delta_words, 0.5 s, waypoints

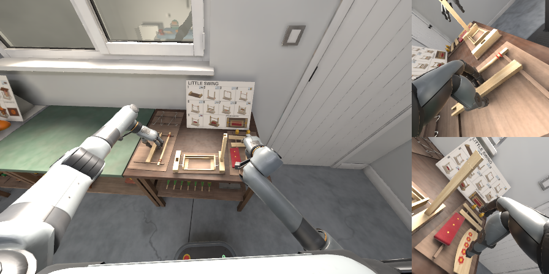R 195 523 384, 16 95 27, -7 -26 96, 94, tips 17 -8 123, 29 102 125, 6 102 125, -13 40 66. L -300 629 498, 1 100 6, -100 0 9, 36, tips 16 -21 124, 26 -73 125, 6 -73 125, -13 -40 66. Base. Camera 1416, 0 74 67, 100 0 0

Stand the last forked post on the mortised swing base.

R right 0 close 1t500500501i500499500m500500500r500500500 L right 0 tipaway 0 close 10t500495500i499505500m500506500r500500500
